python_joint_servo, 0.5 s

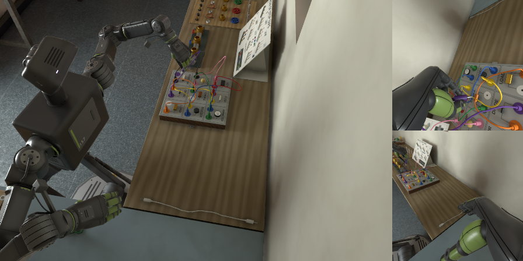R joints 71 74 -24 106 -52 97 -163, 321 -278 378, -31 38 -87, 77 64 1, 96, tips 15 -12 123, 21 106 124, 4 106 125, -13 107 122, -28 104 102. L joints 114 117 -88 118 100 -75 -32, 300 494 227, 16 17 -97, -87 49 -5, 2, tips 15 -35 124, 16 -58 125, 7 -45 65, -10 -43 57, -22 -41 52. Torso joints 400. Base. Camera 698 -531 1247, -18 56 -81, 94 33 2
right.servo_j([1.231, 1.299, -0.417, 1.856, -0.911, 1.690, -2.844])
right.gripper.move(0.096)
right.move_thumb(0.015, -0.012, 0.123)
right.move_index(0.021, 0.106, 0.124)
right.move_middle(0.004, 0.106, 0.125)
right.move_ring(-0.013, 0.107, 0.122)
right.move_little(-0.028, 0.104, 0.102)
left.servo_j([1.997, 2.048, -1.537, 2.064, 1.752, -1.313, -0.554])
left.gripper.move(0.002)
left.move_thumb(0.015, -0.035, 0.124)
left.move_index(0.016, -0.058, 0.125)
left.move_middle(0.007, -0.045, 0.065)
left.move_ring(-0.010, -0.043, 0.057)
left.move_little(-0.022, -0.041, 0.052)
torso.move(0.400)
base.move(0.000, 0.000, 0.000)

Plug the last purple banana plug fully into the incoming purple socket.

right.servo_j([1.242, 1.292, -0.418, 1.851, -0.913, 1.698, -2.837])
left.servo_j([2.086, 2.221, -1.514, 1.831, 1.940, -1.485, -1.305])
left.gripper.move(0.000)
left.move_thumb(0.016, -0.041, 0.122)
left.move_index(0.017, -0.052, 0.123)
left.move_middle(0.007, -0.045, 0.064)
torso.move(0.397)
